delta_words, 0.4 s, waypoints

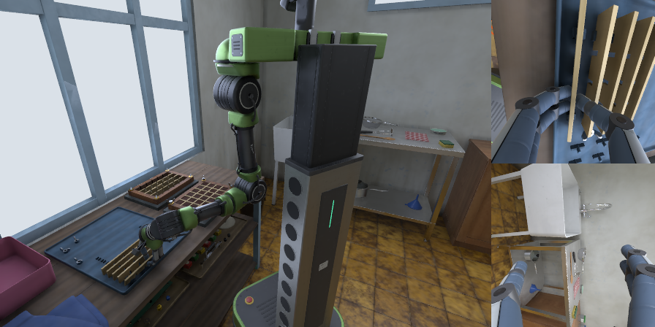R 510 415 1558, 29 28 92, 8 -96 26, 126, tips 0 -75 146, 12 74 147, -12 74 147. L -358 689 701, -25 96 11, -87 -27 42, 1, tips 0 9 145, 12 -9 147, -12 -9 147. Base. Camera 721, 0 40 92, 100 1 0

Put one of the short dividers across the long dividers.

R right 0i500500500m500500500 L up 9 cw 1 close 1t500490495i500509496m500510496 B500500500
